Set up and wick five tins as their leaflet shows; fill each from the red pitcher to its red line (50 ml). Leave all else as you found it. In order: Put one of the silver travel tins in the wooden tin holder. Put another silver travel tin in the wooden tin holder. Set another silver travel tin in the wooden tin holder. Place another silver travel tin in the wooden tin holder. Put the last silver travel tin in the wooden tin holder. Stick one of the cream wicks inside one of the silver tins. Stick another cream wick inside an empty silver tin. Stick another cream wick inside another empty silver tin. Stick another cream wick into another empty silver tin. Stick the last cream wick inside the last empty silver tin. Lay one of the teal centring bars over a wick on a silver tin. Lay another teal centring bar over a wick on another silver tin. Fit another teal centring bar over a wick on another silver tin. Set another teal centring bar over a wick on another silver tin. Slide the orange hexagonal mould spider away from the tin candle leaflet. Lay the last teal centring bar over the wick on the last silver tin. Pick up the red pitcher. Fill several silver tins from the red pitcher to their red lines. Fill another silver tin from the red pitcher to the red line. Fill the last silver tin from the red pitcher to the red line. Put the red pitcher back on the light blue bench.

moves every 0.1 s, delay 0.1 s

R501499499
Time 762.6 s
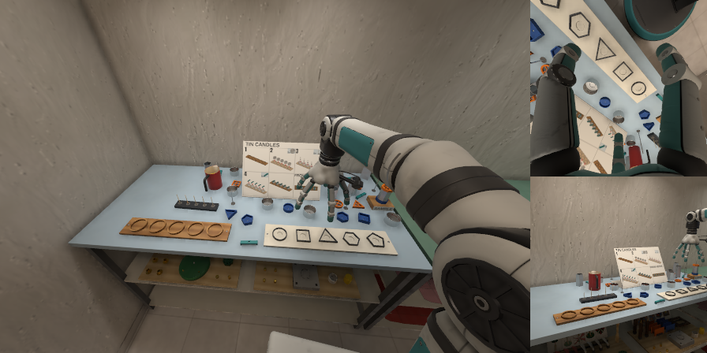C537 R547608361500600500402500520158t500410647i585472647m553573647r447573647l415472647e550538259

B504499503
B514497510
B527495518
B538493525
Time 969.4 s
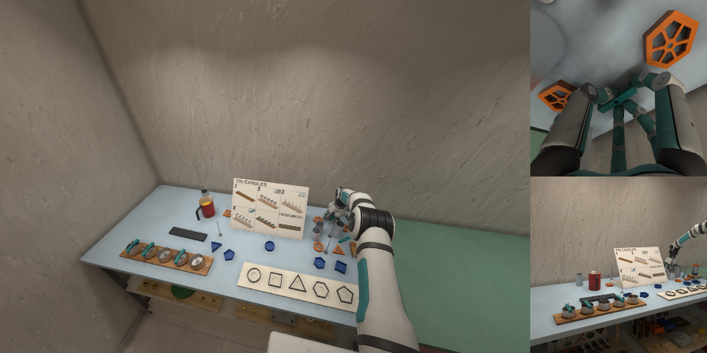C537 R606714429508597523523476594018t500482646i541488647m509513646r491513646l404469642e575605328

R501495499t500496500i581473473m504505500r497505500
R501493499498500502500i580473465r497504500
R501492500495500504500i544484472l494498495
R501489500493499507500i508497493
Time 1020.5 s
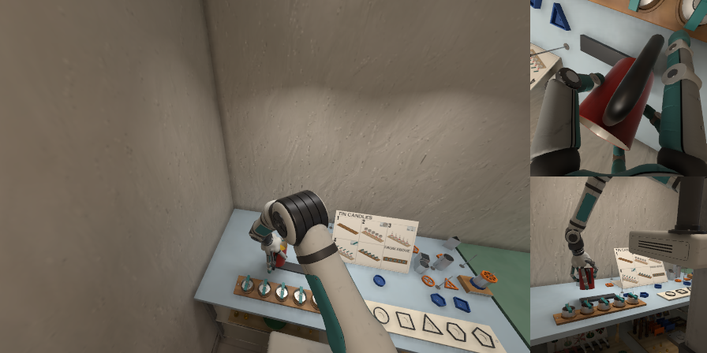C537 R515717374538591516436513575078t500454646i599467640m527538646r473539646l411471645e519577312

R468486468493498503500
R469486467493498502500
R468486467494498502500
R469486467493498502500
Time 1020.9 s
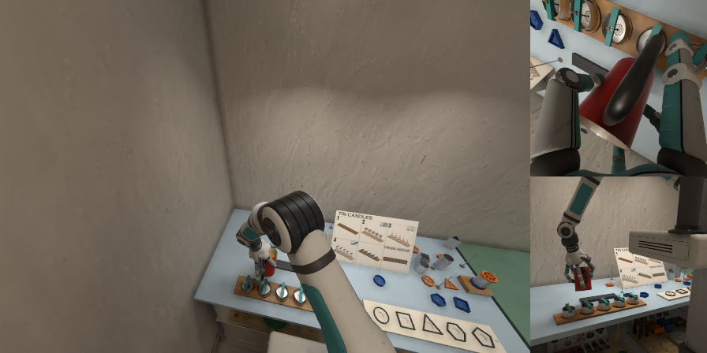C537 R501712360534594508433518572078t500454646i599467640m527538646r472539646l411471645e514572305

R469487468493499502500
R468486468493499502500
R468486467493498502500
R468488468494498502500
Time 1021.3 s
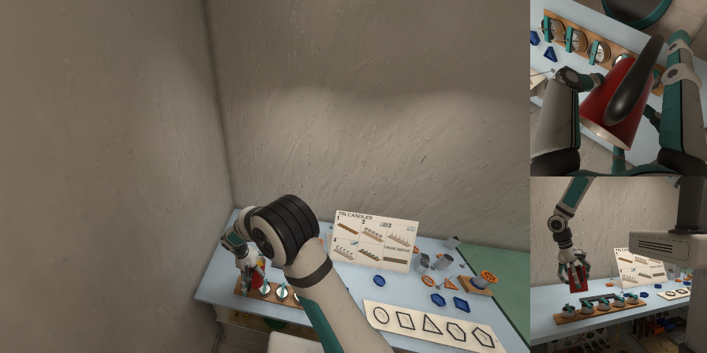C537 R487707346531595500431523568078t500454646i599467640m527538646r472539646l411471645e509568298

R469492468493498502500t500527491m487481493r514480493
R470503469493498501500
R474517473493498501500
R481528480493498502500
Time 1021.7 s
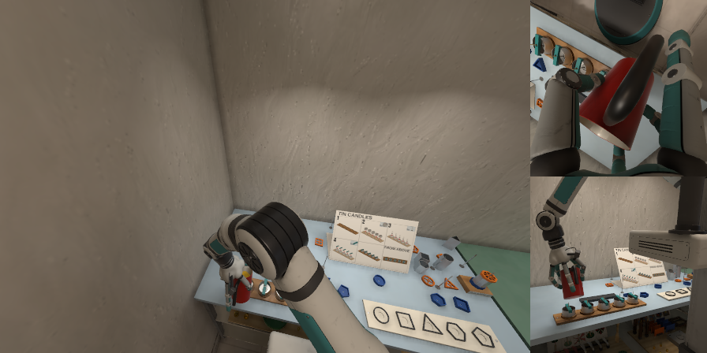C537 R473707333530595492428528563078t500454646i599467640m527538646r473539646l411471645e503568293

R489533488494498502500
R495532494495499501500
R499529497496499501500
R500524499497499501500
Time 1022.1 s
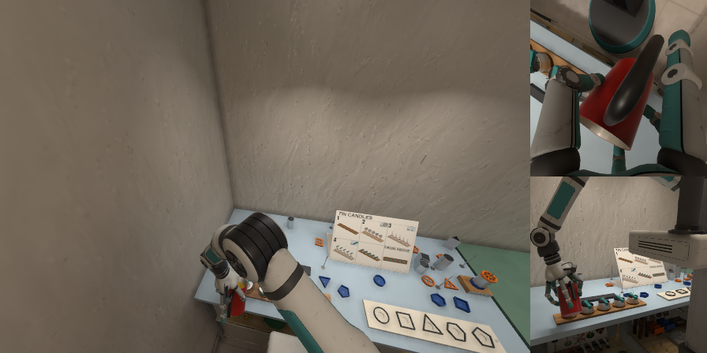C537 R468720328529594485426532559077t500454646i599467640m527538646r473539646l411471645e496579296

R501518499497499501500
R501512499
R501507499
R501503499
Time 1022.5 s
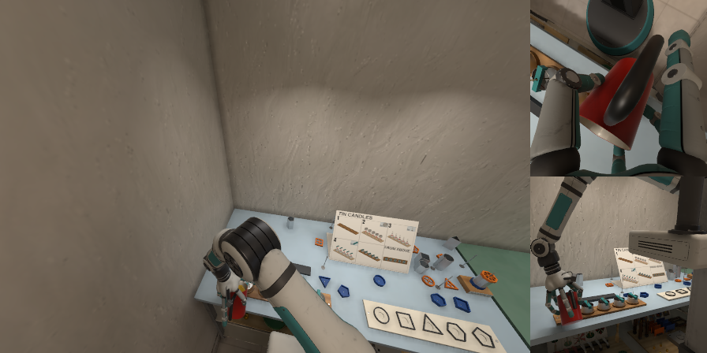C537 R468730327528594481425534557077t500454646i599467640m526538646r473539646l411471645e493586299

hold
hold
hold
hold
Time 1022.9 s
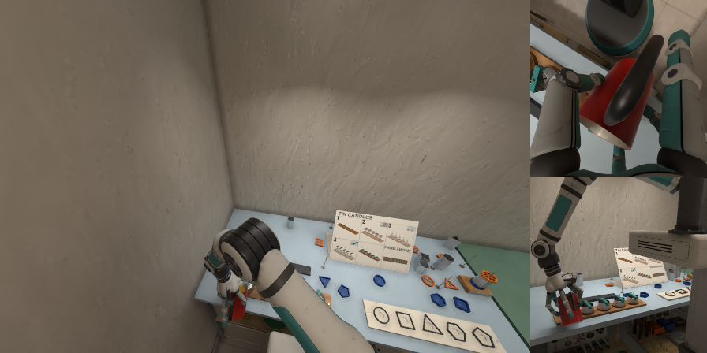C537 R468731328528594481425534557077t500454646i599467640m526538646r473539646l411471645e493587300

hold
hold
hold
hold
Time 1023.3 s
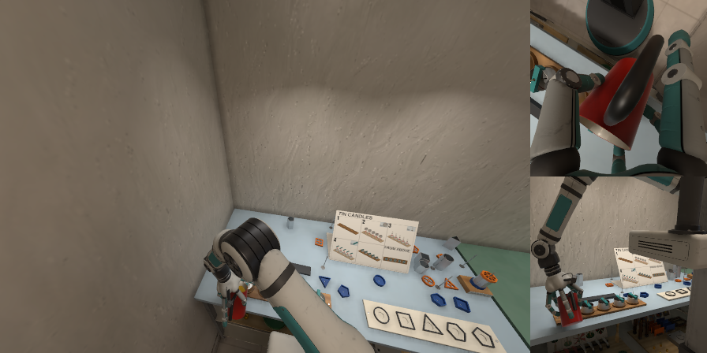C537 R468731328528594481425534557077t500454646i599467640m526538646r473539646l411471645e493587300

R501500500499500501500
R501501501
R501503502499501501500
R501504502498501502500
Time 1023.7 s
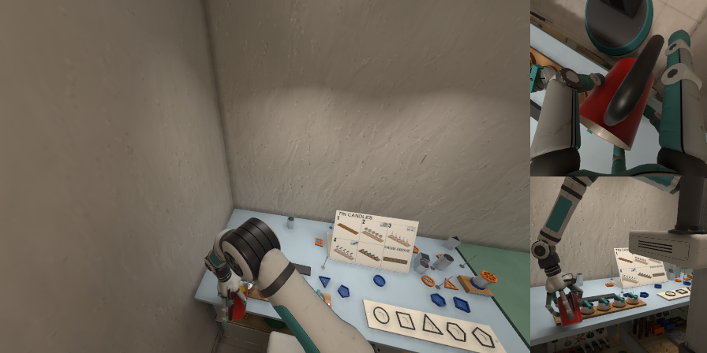C537 R468732328527594481425534557077t500454646i599467640m526538646r473539646l411471645e493588300

R502504502498500502500
R502502501
R501500500499500501500
R501499500
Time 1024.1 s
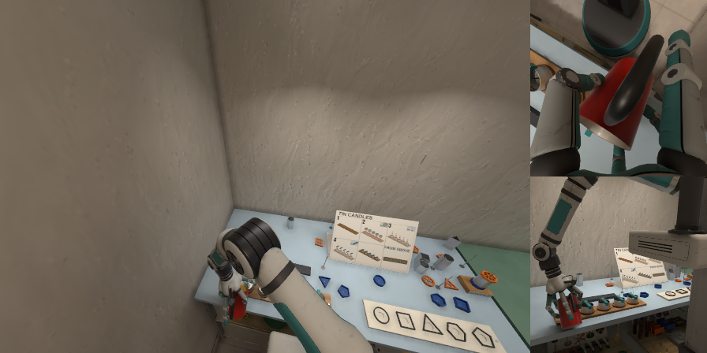C537 R469734329525594478424533556077t500454646i599467640m526538646r473539646l411471645e494590302

hold
hold
hold
hold
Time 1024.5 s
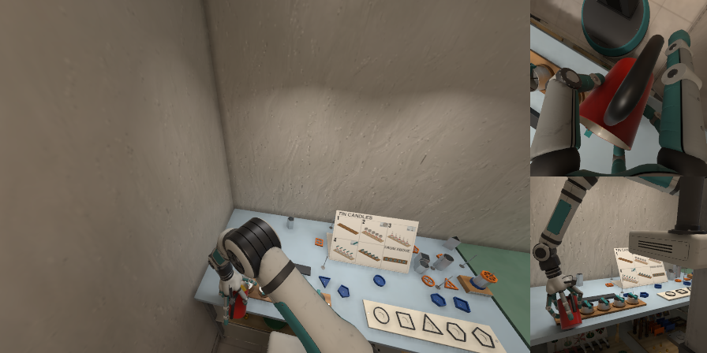C537 R469734329525594478424533556077t500454646i599467640m526538646r473539646l411471645e494590303

hold
hold
hold
hold
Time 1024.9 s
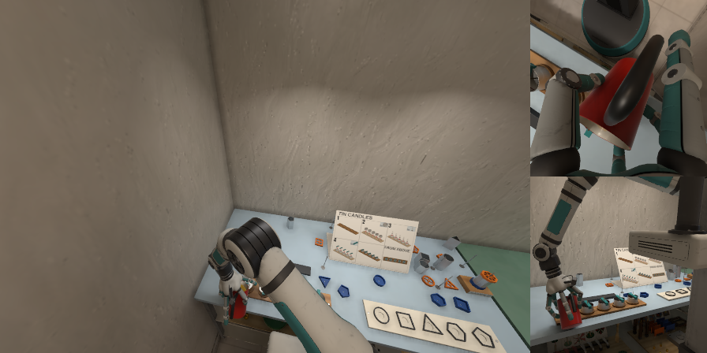C537 R469734329525594478424533556077t500454646i599467640m526538646r473539646l411471645e494590303

hold
hold
hold
R501498499499500501500
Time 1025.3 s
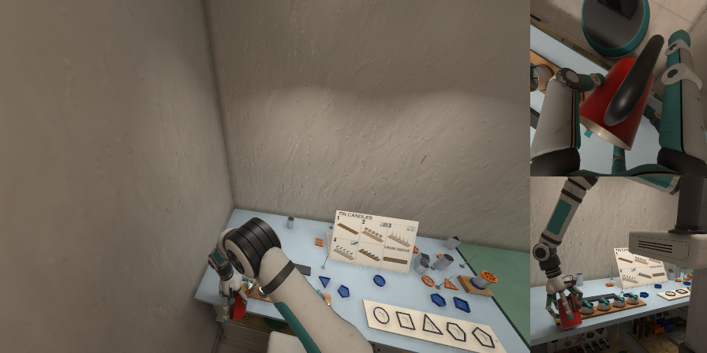C537 R469734329525594478424533556077t500454646i599467640m526538646r473539646l411471645e494590303

R501498499497500501500
R501498499496500501500
R500499500495500501500
R501499500493500501500
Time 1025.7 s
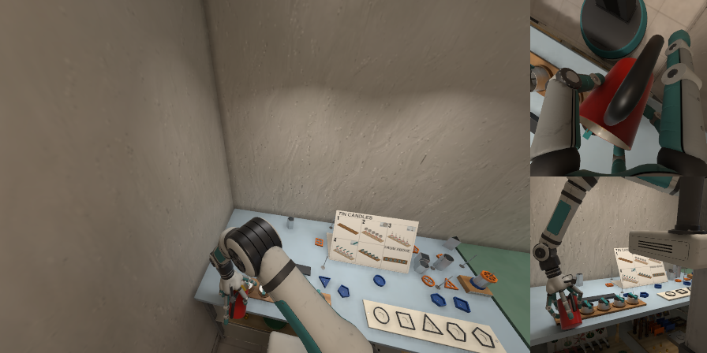C537 R469735329524594474424534555077t500454646i599467640m526538646r473539646l411471645e495591304

R501500500492500502500
R501499500492500502500
R501498500492500502500
R501497500493500501500
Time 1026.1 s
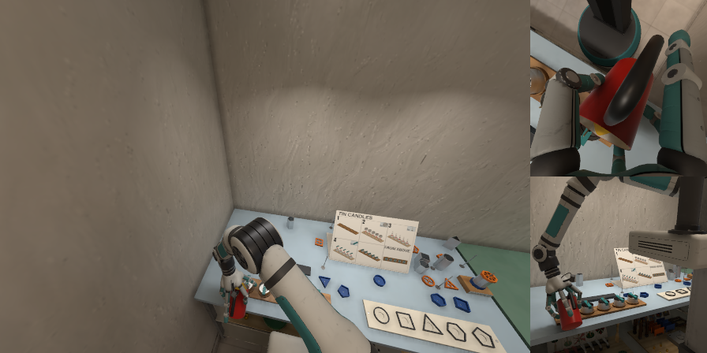C537 R469735329521590463423539550077t500454646i599467640m526538646r473539646l411471645e496595307

R501497500494500501500
R501496500496500501500
R501497500497500501500
R501497500497500501500
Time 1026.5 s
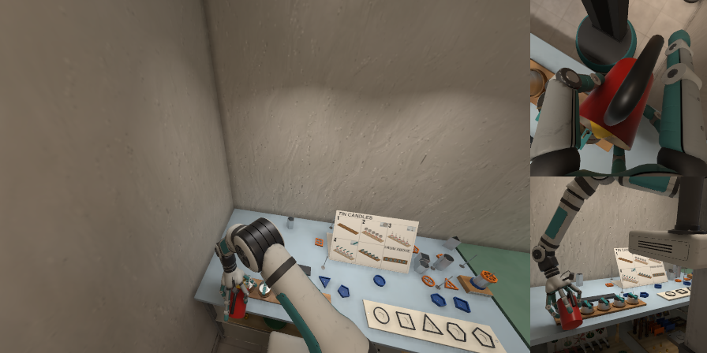C537 R469735330520588457422541547077t500454646i599467640m526538646r473539646l411471645e497598309

hold
R501497499498500500500
hold
R501497500499500501500
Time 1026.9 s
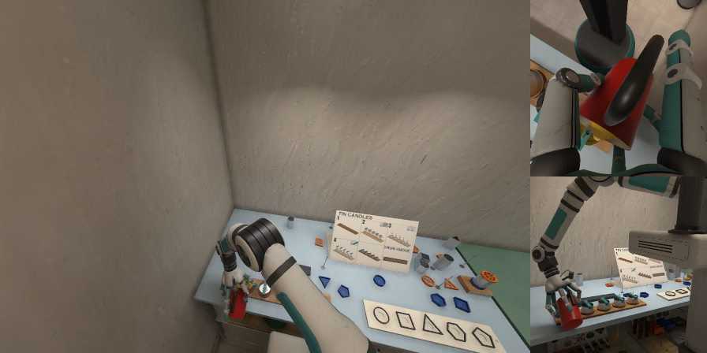C537 R469734330520586453422543546077t500454646i599467640m526538646r473539646l411471645e497600310

R501497500499500501500
R501498500498500500500
hold
R501498499499500500500
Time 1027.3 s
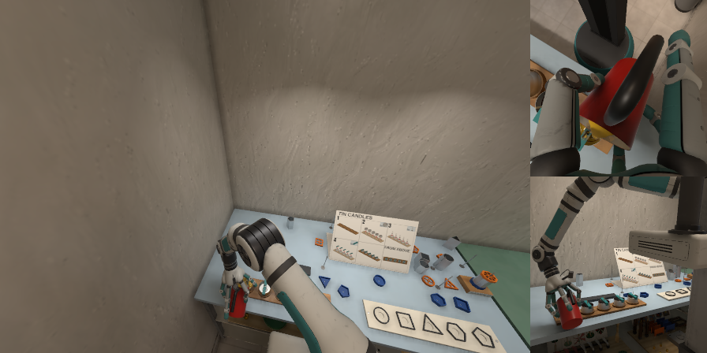C537 R469734330519585452422543545077t500454646i599467640m526538646r473539646l411471645e498600311

hold
R501498498501500500500
R500499498504500499500
R500500497507500499500
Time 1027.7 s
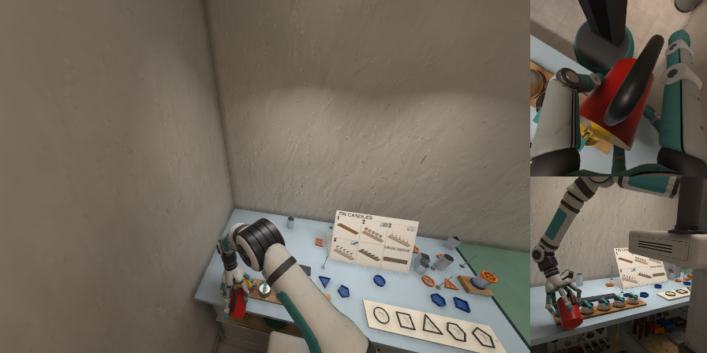C537 R469734330519586453422543545077t500454646i599467640m526538646r473539646l411471645e498600311

R500500497508500499500
R500498497508500499500
R500498498507500499500
R500497499505500499500
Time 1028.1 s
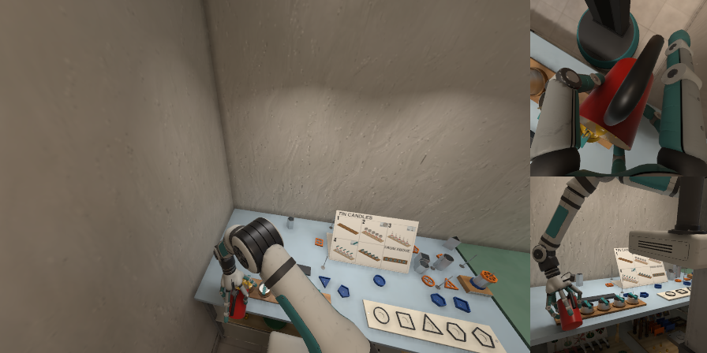C537 R469735329521590463423539550077t500454646i599467640m526538646r473539646l411471645e496596308

R501498498503500499500
hold
R501497499501500500500
hold
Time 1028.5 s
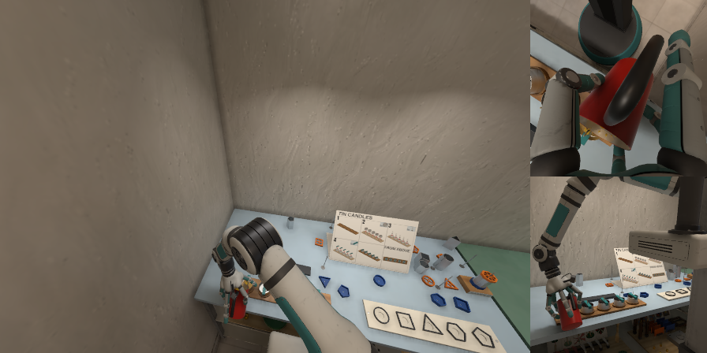C537 R469735329522592467423537552077t500454646i599467640m526538646r473539646l411471645e495594306

hold
hold
hold
hold
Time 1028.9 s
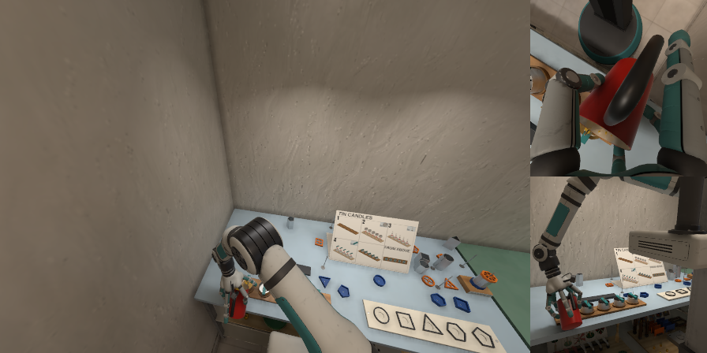C537 R469735329522592467423537552077t500454646i599467640m526538646r473539646l411471645e495594306

hold
hold
hold
hold
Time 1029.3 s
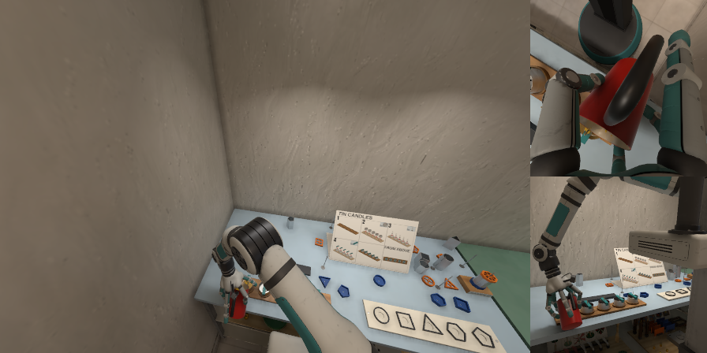C537 R469735329522592467423537552077t500454646i599467640m526538646r473539646l411471645e495594306

R503495498
R506492498
R509490497
R513491496
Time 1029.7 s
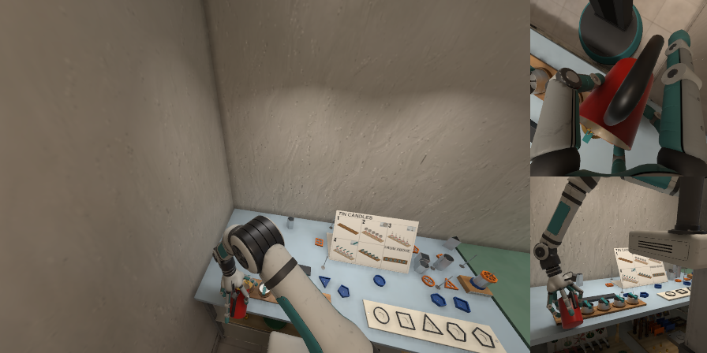C537 R470733329522592467423537552077t500454646i599467640m526538646r473539646l411471645e496592306

R518492495501500499500
R523493494
R524495494501500500500
R524497495501500500500
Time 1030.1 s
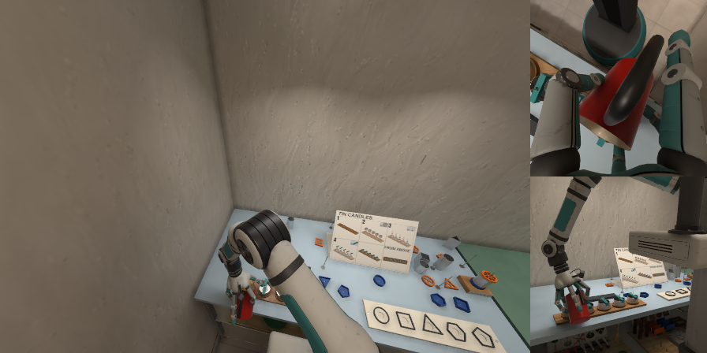C537 R479731327523592468423537553077t500454646i599467640m526538646r473539646l411471645e499587306

R523499495
R521502495
R517504495501500499500
R513505496
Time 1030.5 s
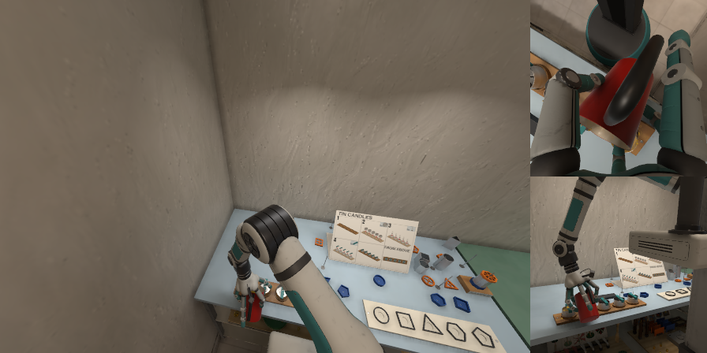C537 R488732325523592469423536553077t500454646i599467640m526538646r473539646l411471645e503584307

R508504497
R505503498
hold
R501499499
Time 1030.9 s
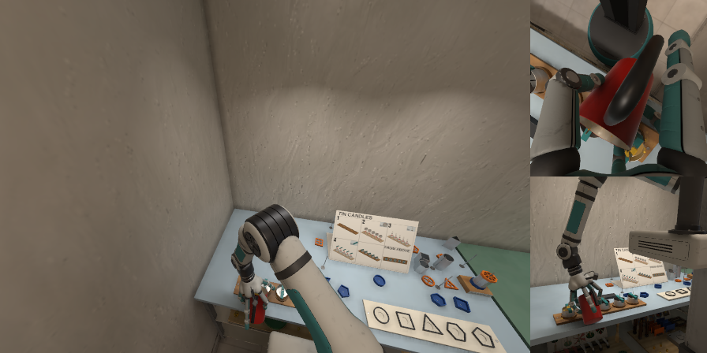C537 R491735325523593470424536553077t500454646i599467640m526538646r473539646l411471645e504585308

hold
hold
hold
hold
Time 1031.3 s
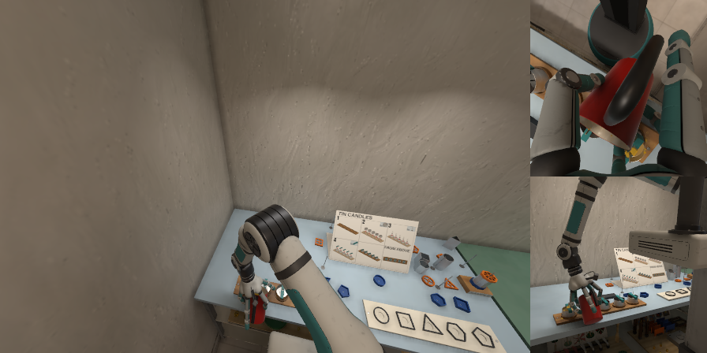C537 R491735325523593470424536553077t500454646i599467640m526538646r473539646l411471645e504585308

hold
hold
R501498499500500501500
hold
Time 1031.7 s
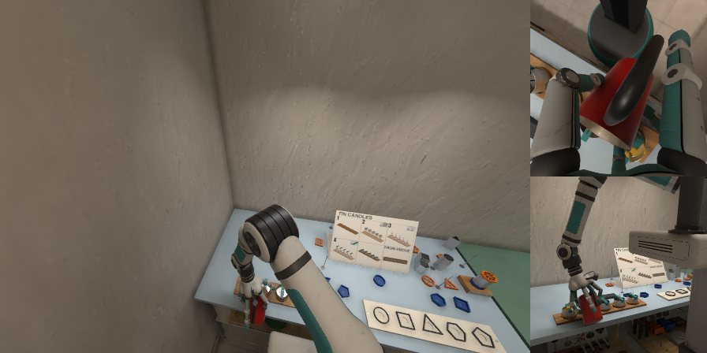C537 R491735325523593470424536553077t500454646i599467640m526538646r473539646l411471645e504585308

hold
hold
hold
hold
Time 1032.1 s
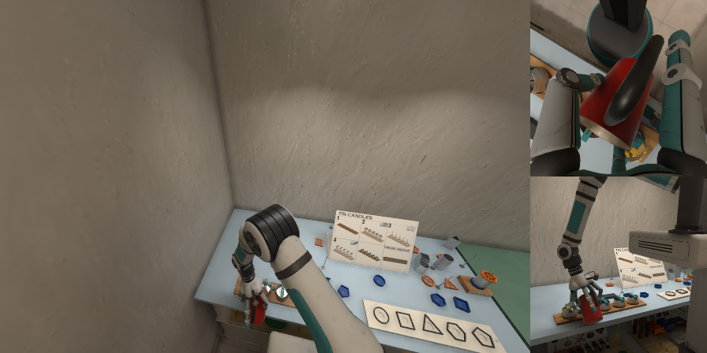C537 R491735325523593470423536553077t500454646i599467640m526538646r473539646l411471645e504585308

hold
hold
hold
hold
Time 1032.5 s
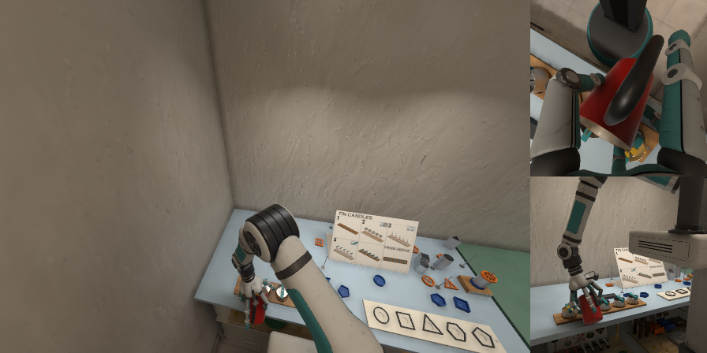C537 R491735325523593470423536553077t500454646i599467640m526538646r473539646l411471645e504585308

hold
hold
hold
hold
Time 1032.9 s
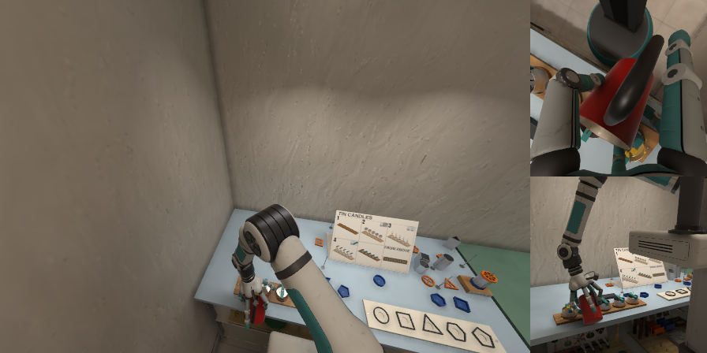C537 R491735325523593470423536553077t500454646i599467640m526538646r473539646l411471645e504585308

hold
hold
hold
hold
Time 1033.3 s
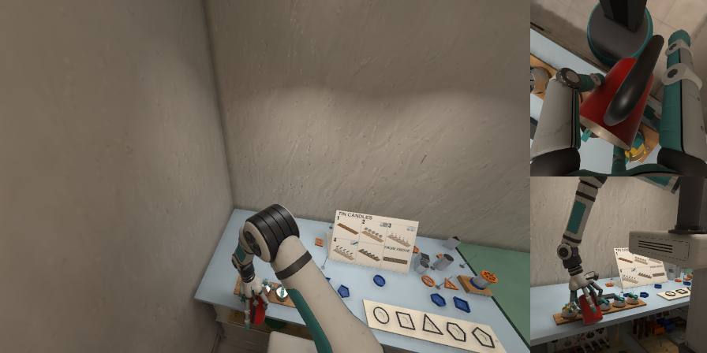C537 R491735325523593470423536553077t500454646i599467640m526538646r473539646l411471645e504585308

hold
hold
hold
hold
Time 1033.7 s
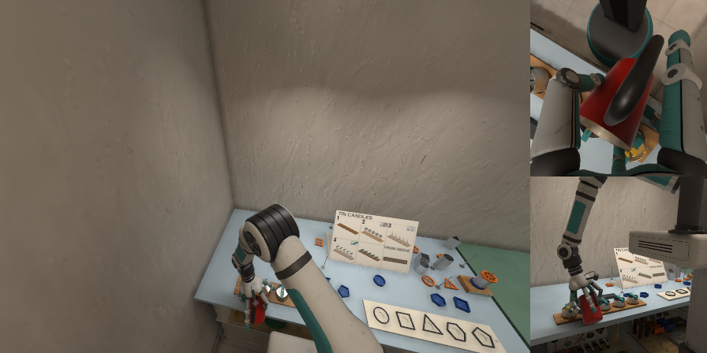C537 R491735325523593470423536553077t500454646i599467640m526538646r473539646l411471645e504585308

hold
R500499500499500501500
R500500500498501501500
R501501501496501502500
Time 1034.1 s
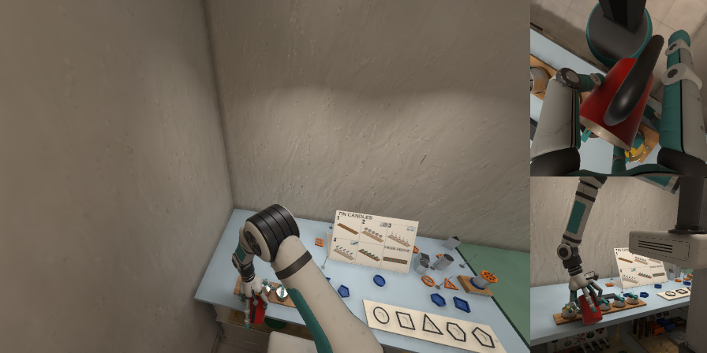C537 R491735325522593470423536553077t500454646i599467640m526538646r473539646l411471645e504585308

R502502501494500502500
R502501502493501503500
R501499502493501503500
R501498501493500502500
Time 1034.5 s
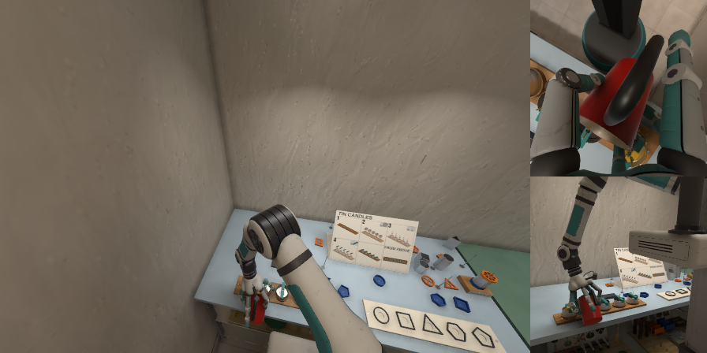C537 R491736326518590461423538551077t500454646i599467640m526538646r473539646l411471645e506588311

R501497500492500502500
R501497500493500502500
R501497500495500501500
R501497500497500501500
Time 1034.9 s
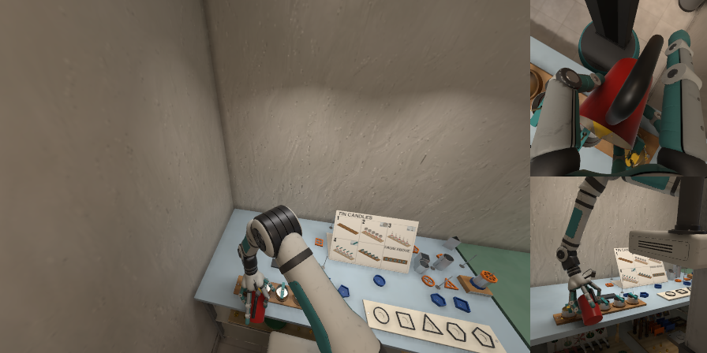C537 R491736326516586452422541547077t500454646i599467640m526538646r473539646l411471645e507592314

R501497500497500501500
hold
R501498499498500500500
hold
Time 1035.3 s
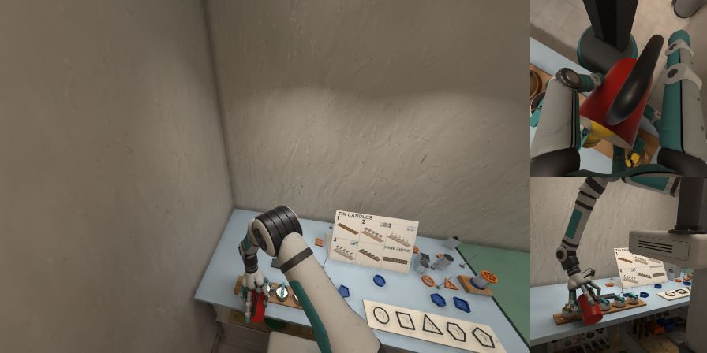C537 R491735326515585449421542546077t500454646i599467640m526538646r473539646l411471645e508593315

R501498499499500500500
R500498500499500500500
R500498500498500500500
hold
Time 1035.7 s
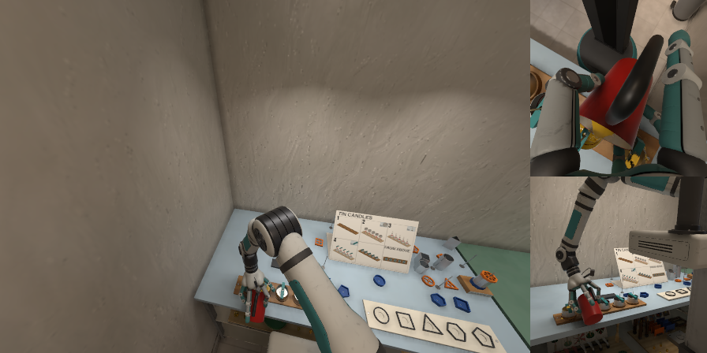C537 R491735326515583447421543545077t500454646i599467640m526538646r473539646l411471645e508594316

R501497499499500501500
R501497499498500501500
hold
R501498500499500500500
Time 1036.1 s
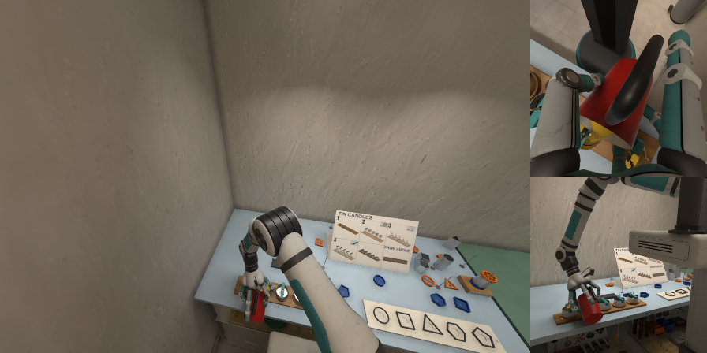C537 R491735326515582445421543544077t500454646i599467640m526538646r473539646l411471645e508595316

hold
R501499498502500500500
R501500497505500499500
R500500497507500499500
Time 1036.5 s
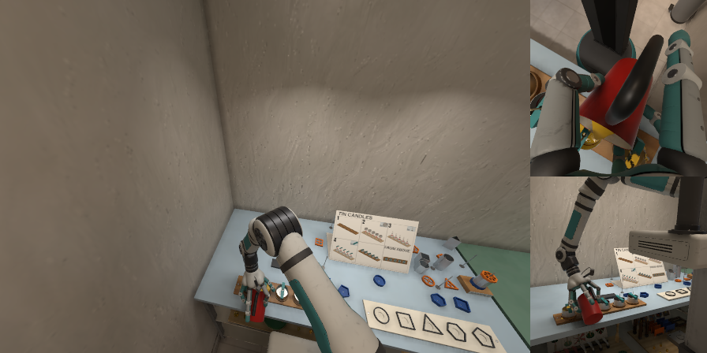C537 R491735326515583447421543545077t500455646i599467640m526538646r473539646l411471645e508595316

R500500498508500499500
R500500498507500499500
R500499498506500499500
R501499498505500499500
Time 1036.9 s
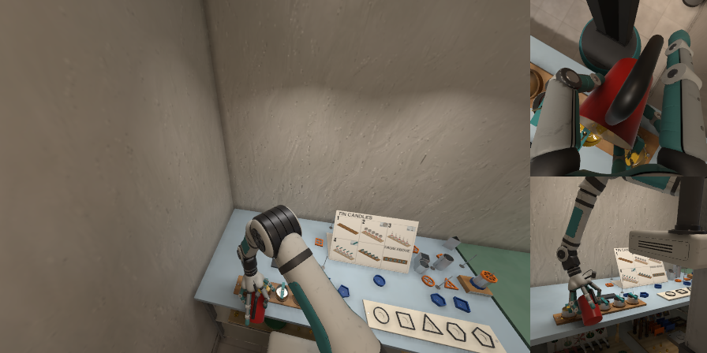C537 R491736326517588455422539549077t500454646i599467640m526538646r473539646l411471645e507591314

R501499498504500499500
hold
hold
hold
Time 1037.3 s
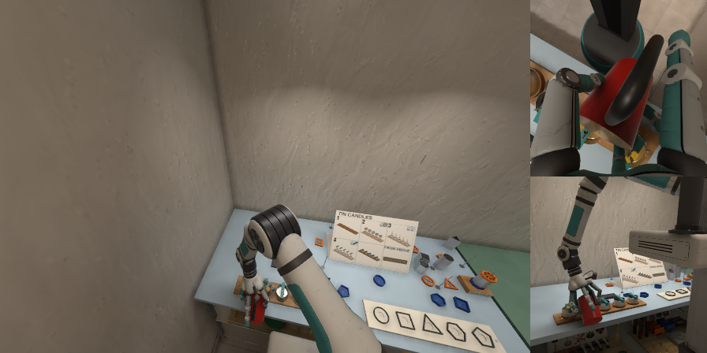C537 R491736326518590460422538551077t500454646i599467640m526538646r473539646l411471645e506589312

hold
hold
hold
hold
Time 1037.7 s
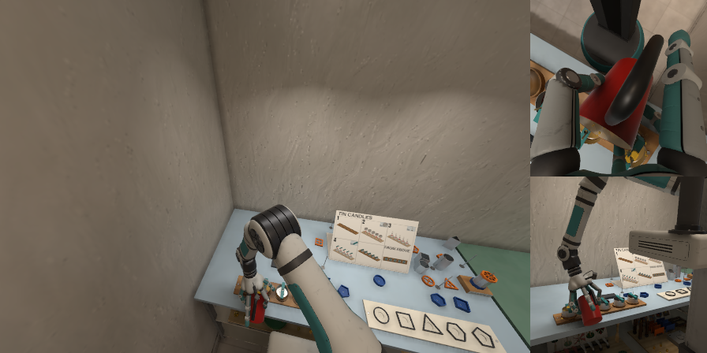C537 R491736326518590460422538551077t500454646i599467640m526538646r473539646l411471645e506589312

hold
hold
hold
hold
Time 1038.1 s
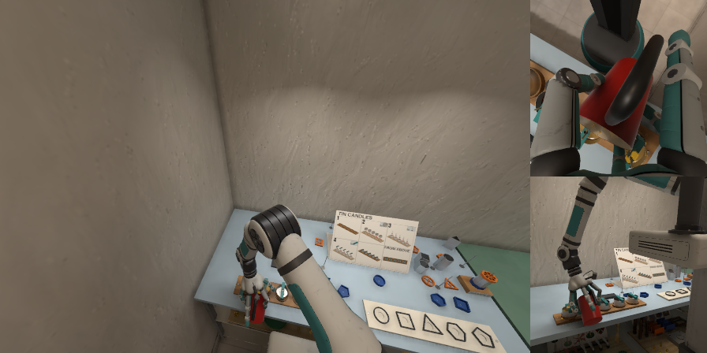C537 R491736326518590460422538551077t500454646i599467640m526538646r473539646l411471645e506589312

hold
R502496498
R504492496
R508488494501500500500
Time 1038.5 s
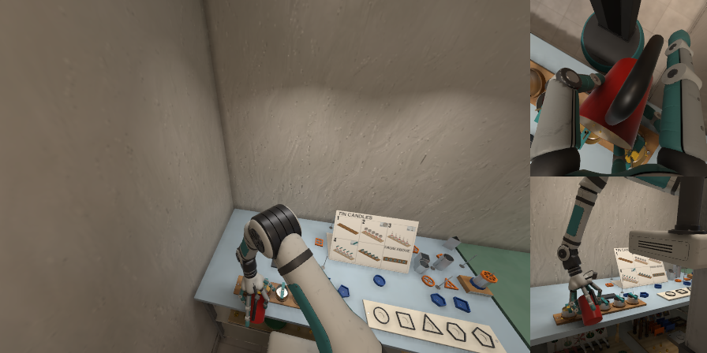C537 R491736326518590460422538551077t500454646i599467640m526538646r473539646l411471645e506588312

R512487494
R518489493
R523492492
R525495493501500499500
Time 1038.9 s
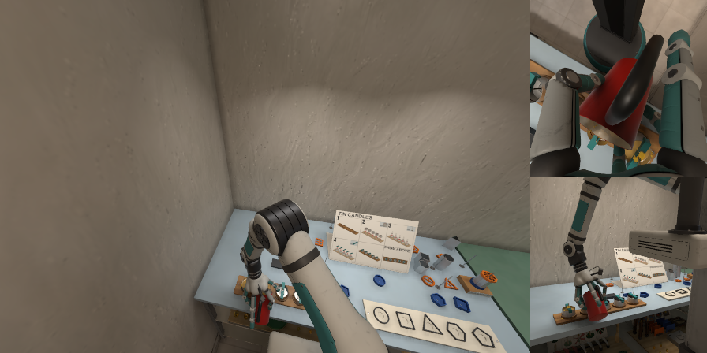C537 R497731323518591461422537551077t500454646i599467640m526538646r473539646l411471645e509583311

R526498494
R524501495501500500500
R522504496501500500500
R517507498
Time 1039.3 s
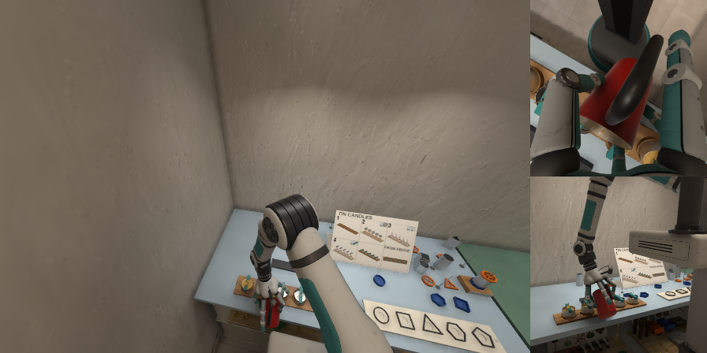C537 R507732321518591463423537552077t500454646i599467640m526538646r473539646l411471645e514580311

R512509499
R507508500
R505504500
R503501500
